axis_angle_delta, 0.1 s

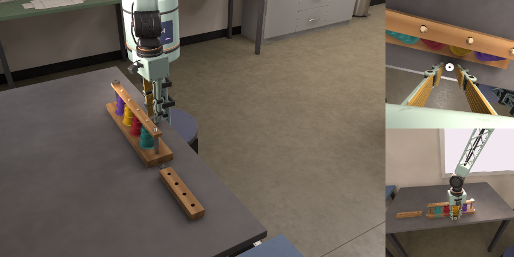R 738 -302 845, 0 0 -100, -99 -10 0, 43. Base. Camera 1868 -725 1574, -74 38 -56, 47 89 -1

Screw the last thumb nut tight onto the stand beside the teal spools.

position: 0.0 0.0 -1.3; rotation: -0.40 -0.69 -0.61 0.1
base: 0.0 0.0 0.0
